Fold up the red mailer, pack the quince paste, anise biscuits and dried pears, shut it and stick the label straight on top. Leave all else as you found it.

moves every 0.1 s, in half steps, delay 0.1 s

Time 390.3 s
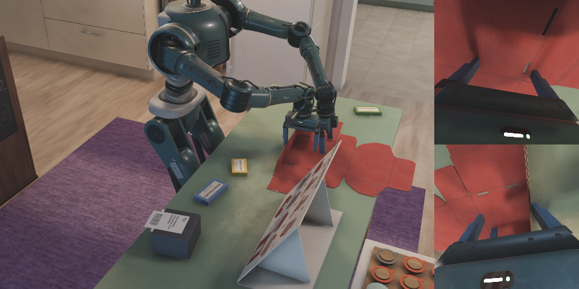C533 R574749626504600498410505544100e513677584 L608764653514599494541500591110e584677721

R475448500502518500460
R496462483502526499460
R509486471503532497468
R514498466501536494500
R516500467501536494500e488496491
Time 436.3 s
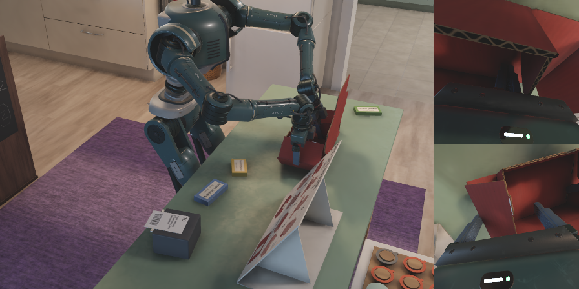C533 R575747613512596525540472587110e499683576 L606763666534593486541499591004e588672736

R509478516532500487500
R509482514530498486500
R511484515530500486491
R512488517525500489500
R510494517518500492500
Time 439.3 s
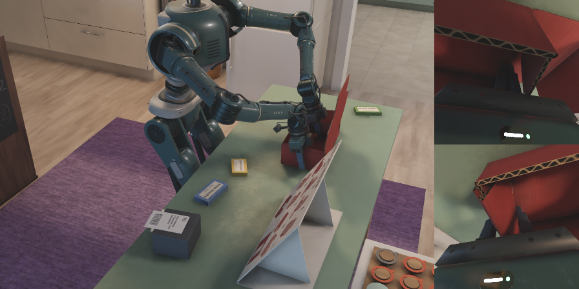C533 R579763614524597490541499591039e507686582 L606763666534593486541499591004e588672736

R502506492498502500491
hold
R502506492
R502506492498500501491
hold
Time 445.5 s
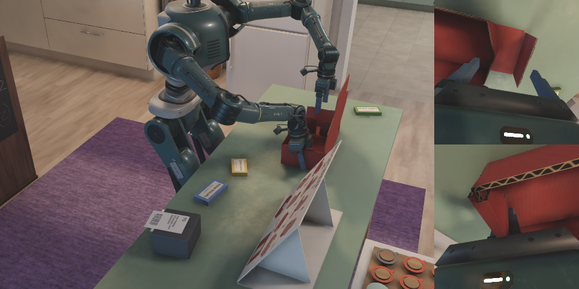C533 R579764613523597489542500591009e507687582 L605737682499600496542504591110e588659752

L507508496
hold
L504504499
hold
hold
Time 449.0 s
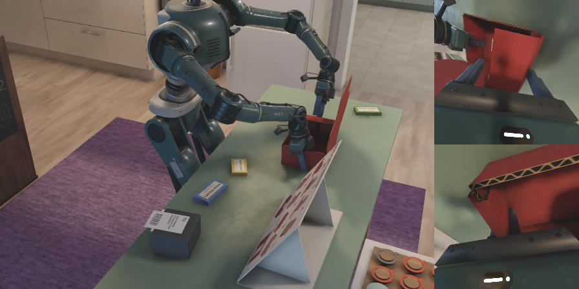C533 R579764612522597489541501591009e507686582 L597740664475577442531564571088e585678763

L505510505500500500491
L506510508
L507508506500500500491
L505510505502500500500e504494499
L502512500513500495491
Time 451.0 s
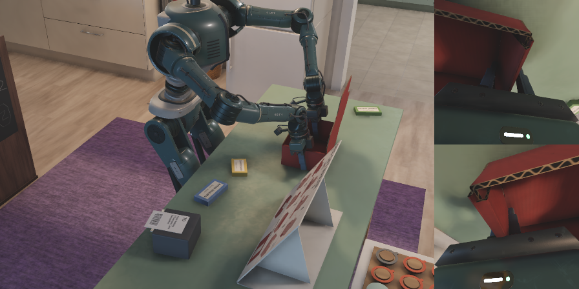C533 R580764612522597489541501591009e507687582 L603761667521597491541500591039e588668735

hold
L507508506502498500491
hold
hold
L509506506502500499491
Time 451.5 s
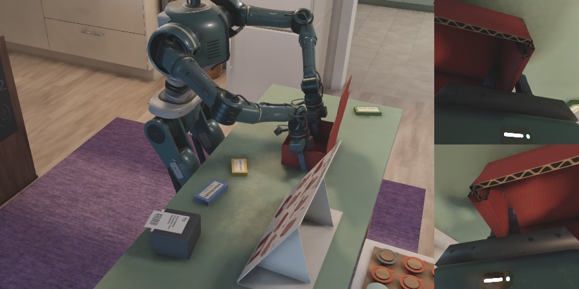C533 R580764612522597489541501591009e507687582 L603762667524597489540500592031e588668735

hold
L509506506502500499491
hold
L509506506500500500492
hold
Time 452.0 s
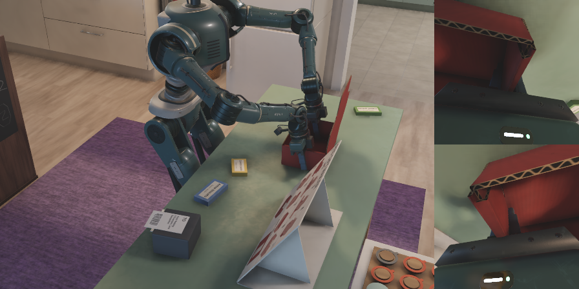C533 R580764612523597489541501591009e507687582 L603762667524597489541500591017e588668735

L509504506502498499495
hold
L505504503500500498496
L505510503
L505518503500502500496
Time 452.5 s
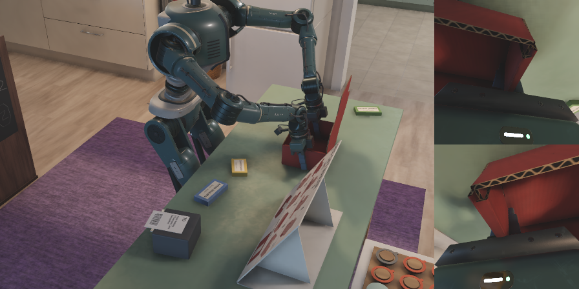C533 R580764613523597490541500591009e508687582 L603762667524597490540500592009e588668735

L505522503
hold
hold
hold
L505538503
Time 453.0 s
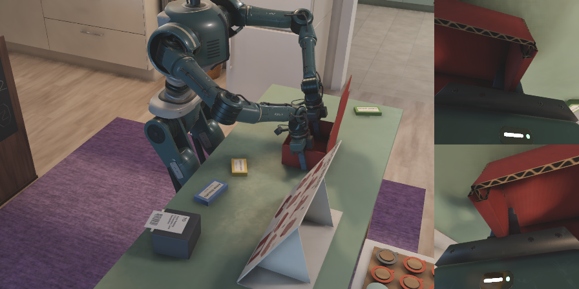C533 R580764613523597490541500591009e508687582 L603762667524597490540499592009e588668735

L505550503
L503552503
L503548503500502502510
L503546503500502500504
hold
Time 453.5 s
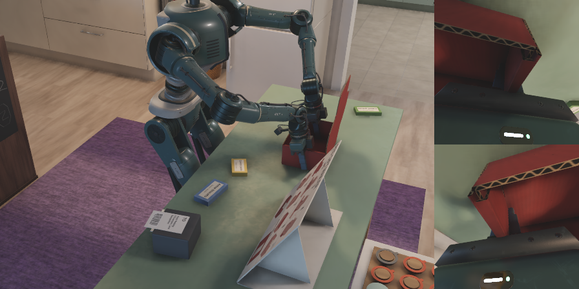C533 R580764613523597490541500591009e508687583 L604763667524597490539500592014e588670735

hold
hold
hold
hold
hold
L511542507504502491527
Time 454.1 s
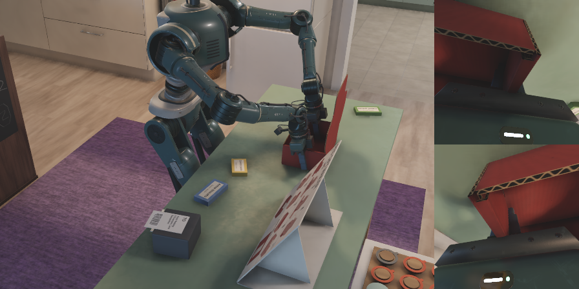C533 R580764613523597490541500591009e508687582 L603763667523597489540500592013e588670735

L517538508506502481500e496528491
L519534508507502477500e496528491
L519534506505502477500
L519532506506502475500
L519532508505502477500
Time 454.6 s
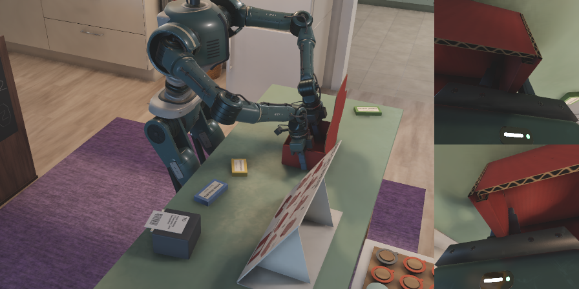C533 R580764613523597490541500591009e508687582 L605762668534594493541491591040e587670733

L513534507504500484500
L509538506502500490500
hold
hold
hold
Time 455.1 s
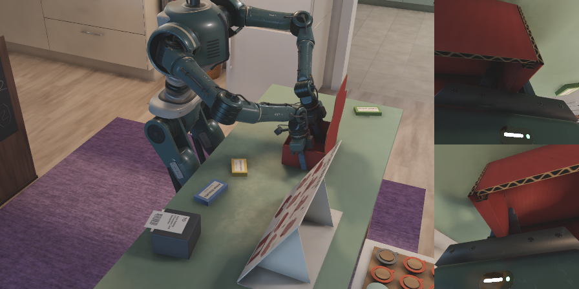C533 R580764613523597490541500591009e508687582 L607761668542591495541486590040e587670732

R498530501499500498517 L507528506501498494508
L507520506
R498528500 L509510506
R498520500 L507494504
R496488499 L508456502499500494500e504466511
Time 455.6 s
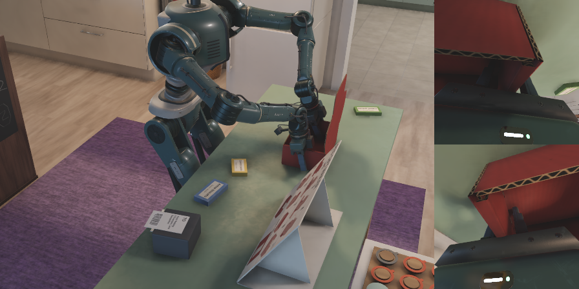C533 R580764613522597490541500591026e508687582 L607761669542591496540485590048e587670732

R496452499e494494492 L506412499e504438519
R502422499e493460484 L503392505e502430527
R500416498e498446483 L502398517500498502500e500438537
R499416498500502498500e493454484 L511434550498490510500e500458564
R490422500502506500540e491464486 L520466583496484516500e498476588
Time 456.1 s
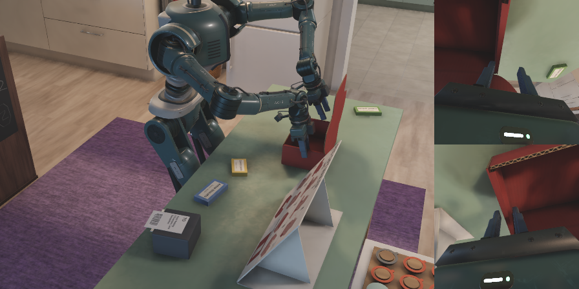C533 R579748613524597489541500591026e506680579 L608738672543590496539485591048e588655739

R463442500503522503540 L522488602496482518500
R436466500507536506540 L523500606496482518500
R420488498509544506540 L529502603496482518500
R412502498511548507540 L539502599496482516540e479506581
R412508498510550509534 L558504587496482509500e479502563
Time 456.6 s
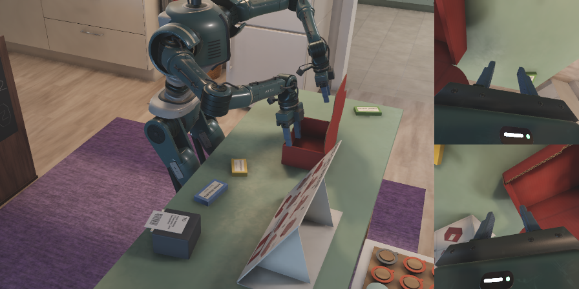C533 R562736612517598489569496572063e496674572 L616735702527596498523496597052e583653770

R412508498510550509500 L577506573497484505500
R412508498511548507500 L592506554498486500500
R414506499511548507500e441498480 L600506538499488496500
R414506501510550509500 L604508530500490492500
R414506501510550509500 L609508525498492489500
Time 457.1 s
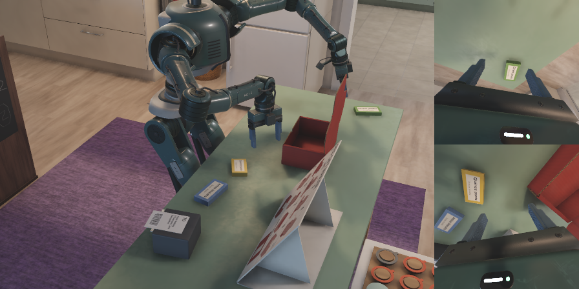C533 R540738612507599493593496537088e483675567 L638736716526596498511499599088e582656774

R416514501511548507500 L609508525498492489500
R422524500509544506500 L602514522498490491500e518528449
R444544501507530506500 L578540516499492494500e517534444
R469558501505518503500 L553562510499496494500
R486544499 L530550505
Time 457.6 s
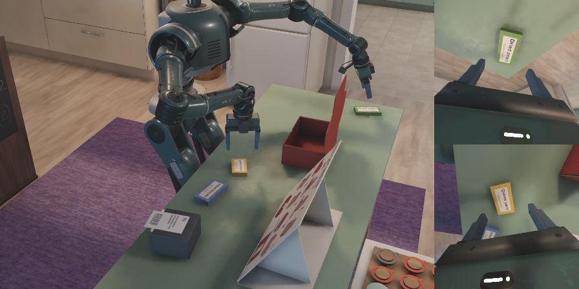C533 R521745613501600499600499500088e466676564 L664742722533594499503500600088e586664762

R496518499500502500500 L512522501
R500506500 L502506499500500498500
hold
hold
hold
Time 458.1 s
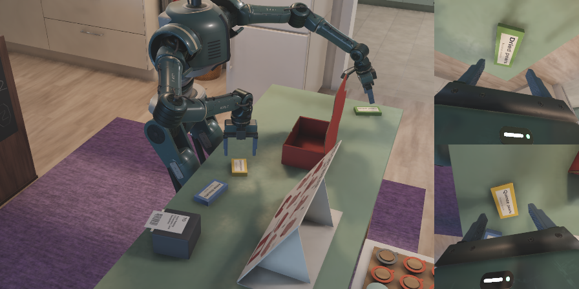C533 R520749612500600500600500498088e465679565 L666747722534594499503500600088e587669758

hold
hold
L498500500
L496498499
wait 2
R498506500
R496538501
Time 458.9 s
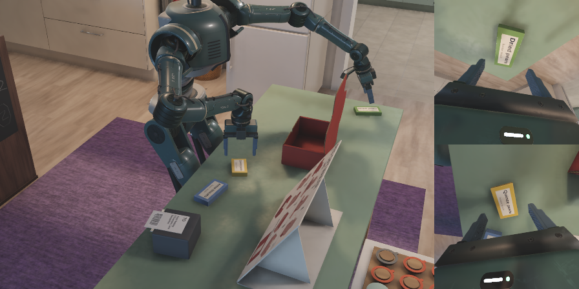C533 R520749612500600500600500498088e465679565 L666747722534594499503500600088e587668759

R496570501
R498576500e511524507 L500500500
R498560500500500500460e513518507
R500534500500500500460
R500510500500500500460
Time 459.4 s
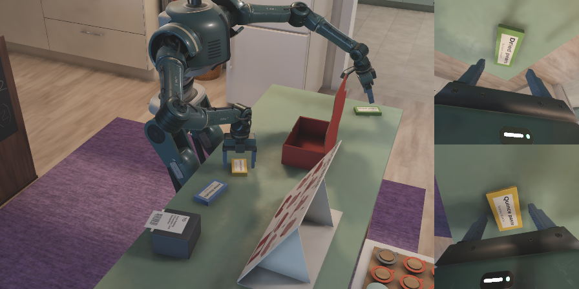C533 R519764612500600500600500498088e467684566 L666747722534594499503500600088e587668759

R500500500500500500460
R500498500500500500460
R500500500500500500460
R500500500500500500490
R500500500500500500490
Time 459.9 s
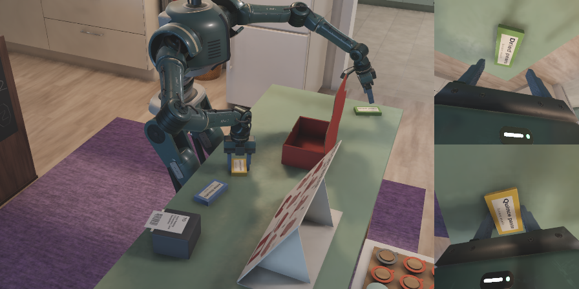C533 R519765612500600500600500498054e467684566 L666747722534594499503500600088e587668759

R500500500500500500490
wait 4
R500456500
R500410500
R504392501500498500500
R512398503500494500500
R539420511500480500500e539474499
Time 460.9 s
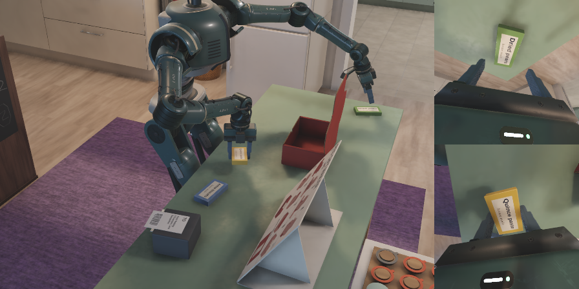C533 R520750612500600500600500498054e465679565 L666747722534594499503500600088e587668759

R569444520500464500500e579482506
R590470527500452500500
R598490531500448500500
R600500531500448500500
R602500530499448498500
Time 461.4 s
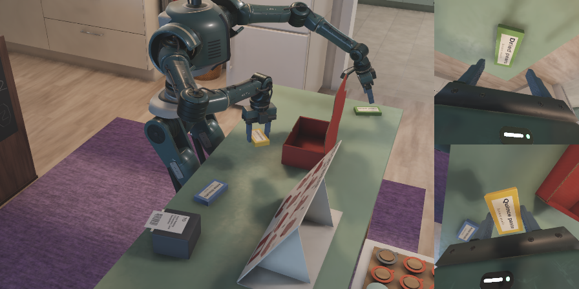C533 R539737618500600500594500533054e484676567 L666747722534594499503500600088e587668759

R601500532499446498500
R601500532500446498500
R602500530500448498500
R600500529500448498500
R590510527500452498500
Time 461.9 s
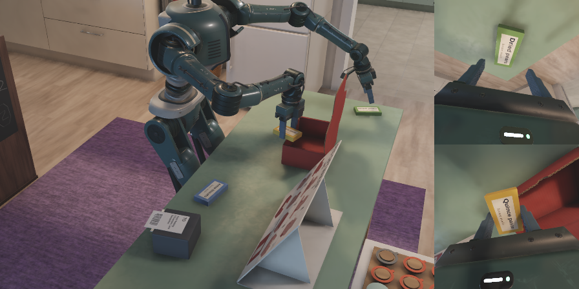C533 R566737627499600500567500575054e509677580 L666747722534594499503500600088e587668759

R575518521499460498500e555498554
R548516513499476498500
R521506505500490498500
R506502499
hold
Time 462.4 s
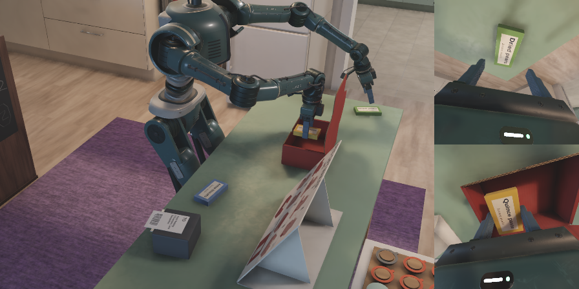C533 R583740632500600500541500591054e521677592 L666747722534594499503500600088e587668759

hold
hold
R510536492
R521572488
R516588493
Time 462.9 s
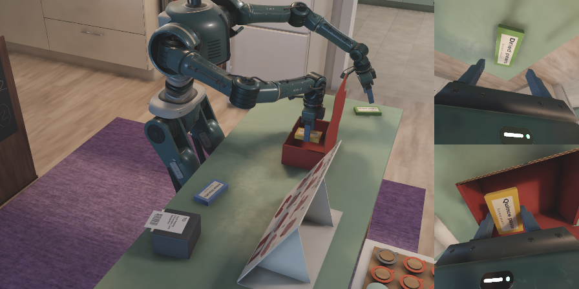C533 R585745631500600500541500591054e521678593 L666747722535594499503500600088e587668759

R507584497
R500570500
R500552500500500498512
R500528500
hold
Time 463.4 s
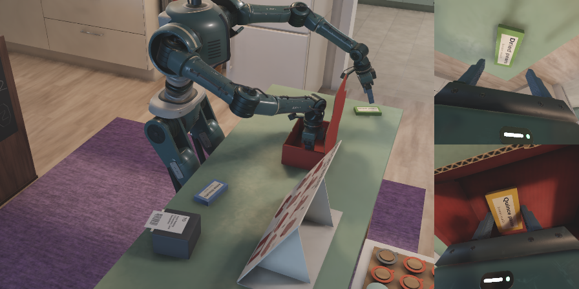C533 R586764630500600500541500591063e522689598 L666747722534594499503500600088e587668759

hold
hold
hold
R496456501e501472486
R494412501e498450473
R494394501e498444473
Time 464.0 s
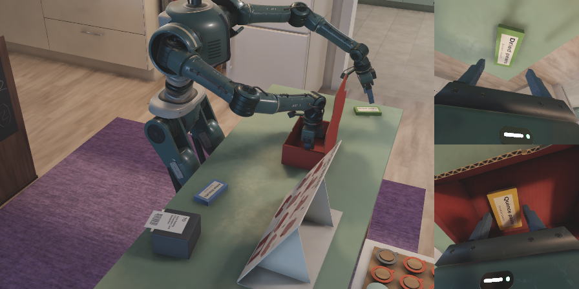C533 R586755630501600500541499591066e521684595 L666747722534594499503500600088e587668759

R486400499500496502522
R464420486500486502500
R440446466500476500500
R423474451500466500500
R414494447500462502500
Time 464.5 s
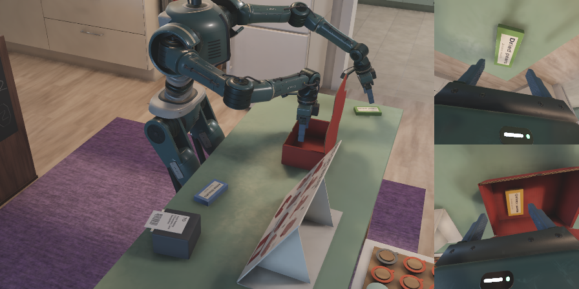C533 R576736625501600500529500596088e516675586 L666747722534594499503500600088e587668759

R410506446500462502500
R410506444500460502500
R410506444500460502500e410486453
R410504444500460500500
R410504444500460500500
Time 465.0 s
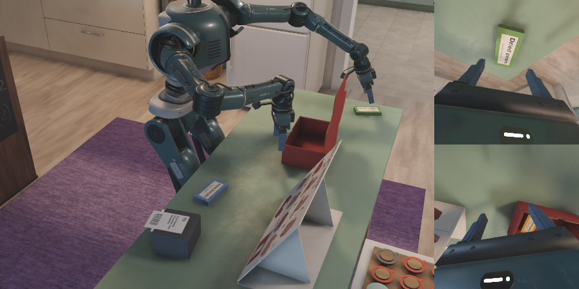C533 R551737610501600500492501600088e493673570 L666747722534594499503500600088e587668759

R410504444500462502500
R410504444500462502500
R412504447500460502500
R412504447500460502500
R412504445500462502500
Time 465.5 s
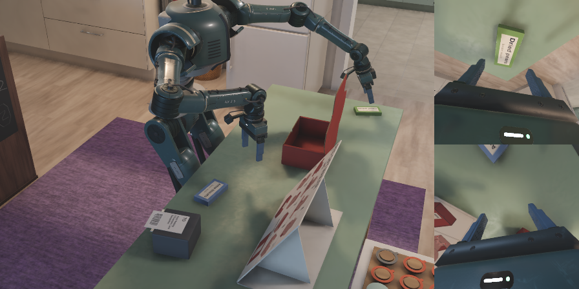C533 R527738595501600500455501589088e463670563 L666747722534594499503500600088e587668759

R410504444500462500500
R412504445500460500500
R412504445500460500500
R418512448500464502500
R437540461500472502500
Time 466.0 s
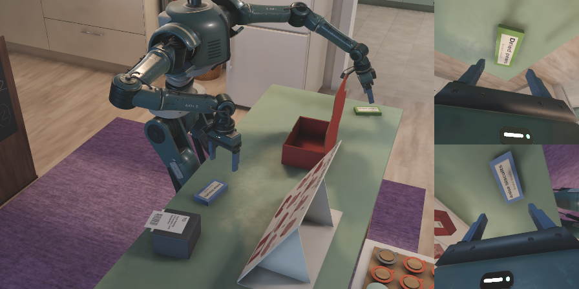C533 R502739580501600500426500567088e433665569 L666747722534594499503500600088e587668759

R460562476500482500500
R480550487500490500500
R493522494
hold
hold
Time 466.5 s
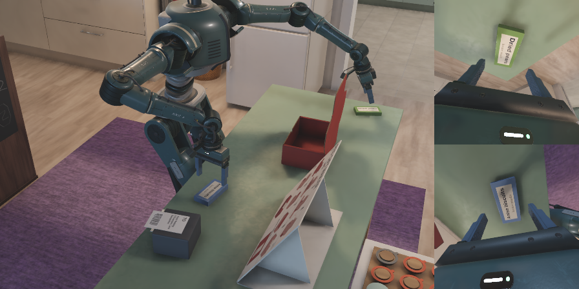C533 R494749575500600500418500558088e426664572 L666747722534594499503500600088e587668759

R497538503500498500500
R495574505
R497576505500498500500
R500558502500498500460
R500534502500500500460
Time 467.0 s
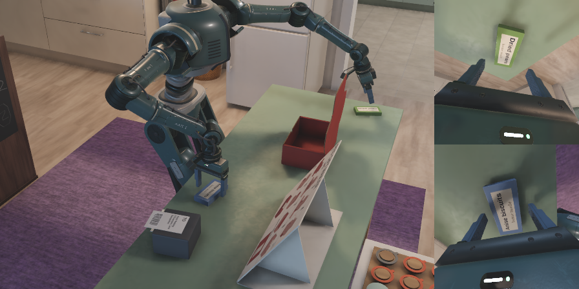C533 R494763576500600500417500556087e431666570 L666747722534594499503500600088e587668759

R498512500500500500460
R500500500500500500460
R500500500500500500460
R500500500500500500460
R500500500500500500490
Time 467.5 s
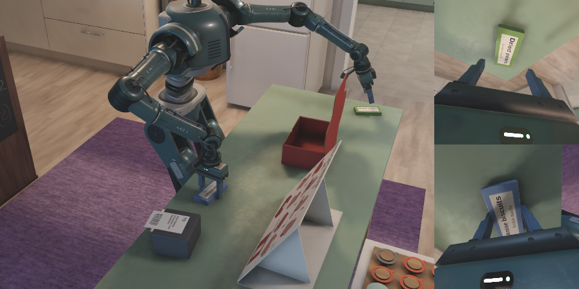C533 R493766576500600500417500556056e433667569 L666747722534594499503500600088e587668759

R500500500500500500490
R500500500500500500490
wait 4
R500452500
R502402500
R505386503500502500500e454480520
R514394511500506500500e473492512
R542420532500518502500
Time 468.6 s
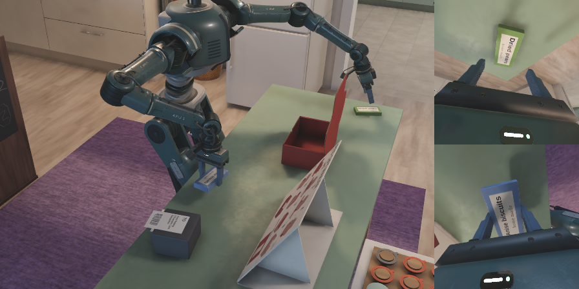C533 R494746577501600500418501557056e425663573 L666747722534594499503500600088e587668759

R570452551500528502500
R586478561500534500500
R589492566502536500500e609520464
R589500568502536500500e623516473
R591500568500536498500e623514483
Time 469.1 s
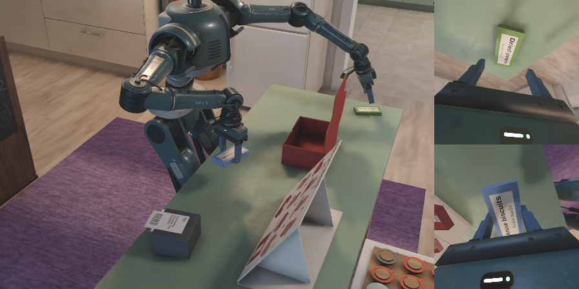C533 R512737590500600500435500576056e444668565 L666747722534594499503500600088e587668759

R591500568500538498500e626514496
R591500566500538500500
R591500566500536500500
R591500568500536498500
R589498568500536498500
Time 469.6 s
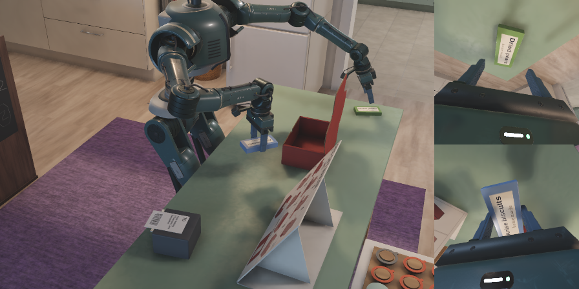C533 R538737608499600500465500594056e478672565 L666747722534594499503500600088e587668759

R589498566500538498500
R591500566500538498500e601508552
R591500566500536498500e597502559
R591500566500536498500
R591500566500536498500
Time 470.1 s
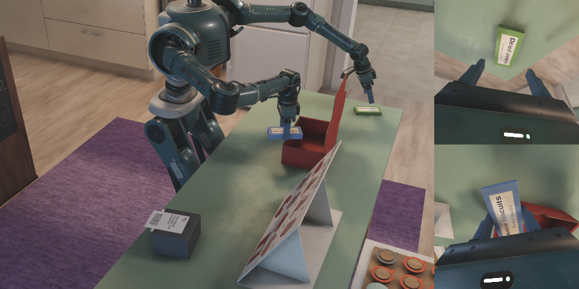C533 R563737627500600500500500600056e507675579 L666747722534594499503500600088e587668759

R591500566500536500500
R589500566500536500500
R581510560500534498500
R569518549501528496500
R545514529500516498500
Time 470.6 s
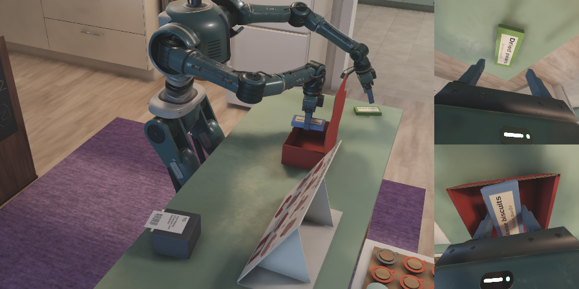C533 R589739647499600500536500593056e530678606 L666747722534594499503500600088e587668759

R520506511500508498500
R506502499
hold
hold
hold
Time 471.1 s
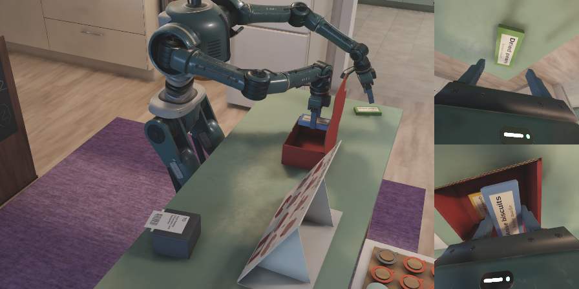C533 R593740649500600500541500591056e531679608 L666747722534594499503500600088e587668759

R507538497e504510511
R511576496
R509588498
R502582499
R500566500
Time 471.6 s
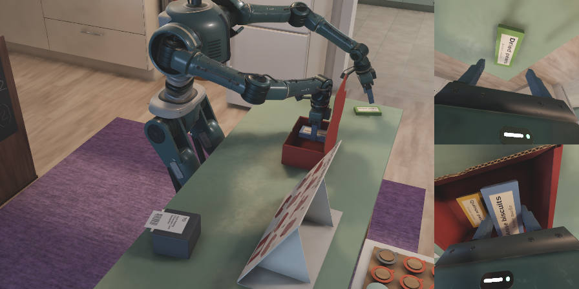C533 R595756649500600500541500591056e531684612 L666747722534594499503500600088e587668759

R500550500500498500512
R500528500
hold
hold
hold
hold
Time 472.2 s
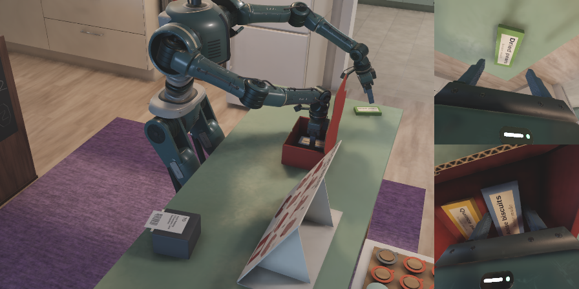C533 R595765649500600500540500592068e531690616 L666747722534594499503500600088e587668759

R498456501 L500510498
R495412503e503452468 L503520497
R494396501 L503522495
R489400495500498500471 L503522495
R481412475500490500500 L501524496
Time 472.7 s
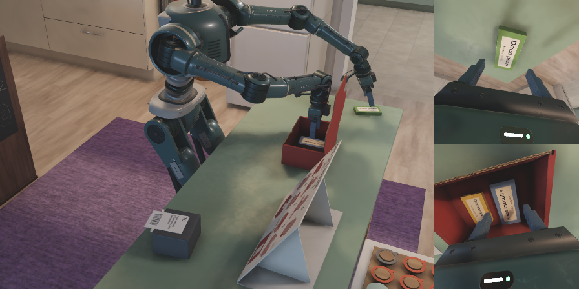C533 R594747649500600500540500592068e531682610 L667751721534594499503500600088e587671757

R472430451500482502500 L501522496
R463452428500474502500e464468432 L501518496
R458470414500468500500 L502514499
R457478410500466500500 L502514500
R457478410500466502500 L500514500
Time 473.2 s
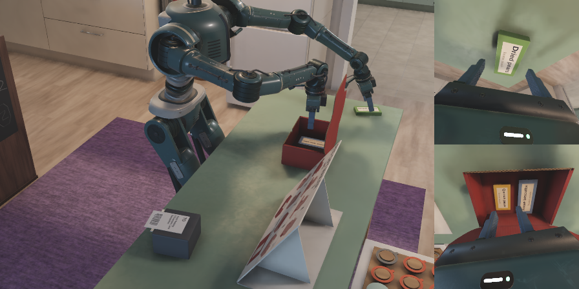C533 R583731629501600500516500599039e520673590 L667756721534594499503500600088e587675753

R457478410500466502500 L500512500
R458478408500466502500 L500512500
R458478408500466500500e439482451 L500514500
R457478410500466500500e435480454 L500514500
R457478410500466500500 L500512500
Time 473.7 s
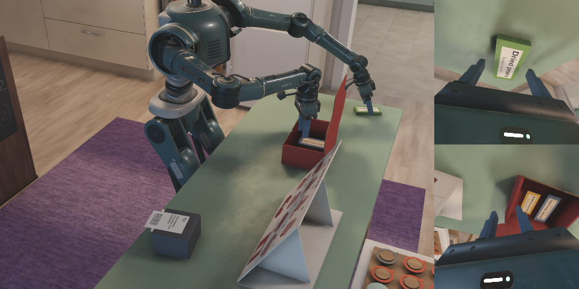C533 R571725604501600500483500599039e502669575 L667760721534594499503500600088e587678752

R457476410500466502500 L500512500
R459476410498466501500 L500514500
R462480415498468500500 L500514500500500500460
R475488449500482500500 L500508500500500500460
R491496484 L500502500500500500460
